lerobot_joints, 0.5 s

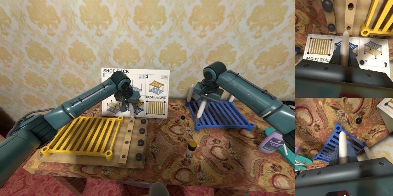R joints 69 32 -60 77 54 -98 70, 595 -238 170, 22 -13 -97, 56 83 1, 22. L joints 62 26 -59 85 50 -86 37, 593 128 143, 37 -7 -93, 18 98 0, 22. Torso joints 121. Base. Camera 116 7 563, 80 6 -60, 8 -100 0
{"right_j1.pos": 69.2, "right_j2.pos": 31.8, "right_j3.pos": -59.8, "right_j4.pos": 77.4, "right_j5.pos": 54.2, "right_j6.pos": -98.1, "right_j7.pos": 69.8, "right_grip.pos": 20, "left_j1.pos": 62.4, "left_j2.pos": 26.1, "left_j3.pos": -59.0, "left_j4.pos": 84.7, "left_j5.pos": 49.7, "left_j6.pos": -86.4, "left_j7.pos": 37.0, "left_grip.pos": 20, "t1.pos": 120.8, "forward.pos": 0.0, "left.pos": 0.0, "turn_left.pos": 0.0}

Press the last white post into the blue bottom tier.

{"right_j1.pos": 69.2, "right_j2.pos": 31.8, "right_j3.pos": -59.8, "right_j4.pos": 77.4, "right_j5.pos": 54.3, "right_j6.pos": -98.2, "right_j7.pos": 69.8, "right_grip.pos": 1, "left_j1.pos": 68.5, "left_j2.pos": 21.2, "left_j3.pos": -59.8, "left_j4.pos": 84.1, "left_j5.pos": 53.5, "left_j6.pos": -91.2, "left_j7.pos": 35.2, "left_grip.pos": 0, "t1.pos": 120.4, "forward.pos": 0.0, "left.pos": -0.1, "turn_left.pos": 0.0}
